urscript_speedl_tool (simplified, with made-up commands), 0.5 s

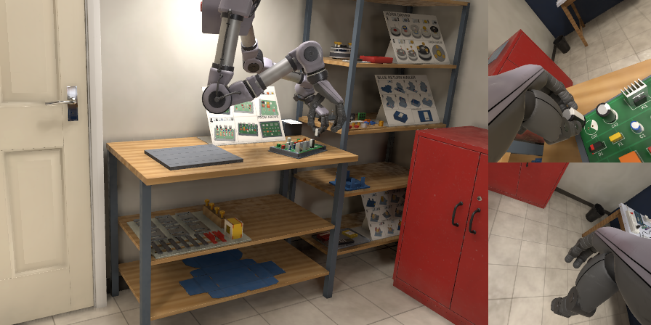R 261 281 1482, -21 98 -6, 98 21 1, 60, tips 15 9 125, 24 84 126, 5 84 125, -14 85 122, -36 84 110. L 380 462 2275, 1 100 -1, -78 1 63, 17, tips 15 -31 124, 22 -62 126, 5 -64 125, -12 -43 56, -28 -40 51. Base. Camera 564, 2 27 96, 100 -6 0

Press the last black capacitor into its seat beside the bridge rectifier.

right: speedl(in_tool([0.000, 0.000, 0.000, 0.00, 0.00, 0.00]), a=5)
right: rq_move(95)
right: set_thumb([0.000, 0.000, 0.000])
right: set_index([0.000, 0.000, 0.000])
right: set_middle([0.000, 0.000, 0.000])
right: set_ring([0.000, 0.000, 0.000])
right: set_little([0.000, 0.000, 0.000])
left: speedl(in_tool([0.000, 0.000, 0.060, -0.02, 0.00, 0.00]), a=5)
left: rq_move(250)
left: set_thumb([0.000, 0.000, 0.000])
left: set_index([0.000, 0.000, 0.000])
left: set_middle([0.000, 0.000, 0.000])
left: set_ring([0.000, 0.000, 0.000])
left: set_little([0.000, 0.000, 0.000])
set_base([0.000, 0.000, 0.000])
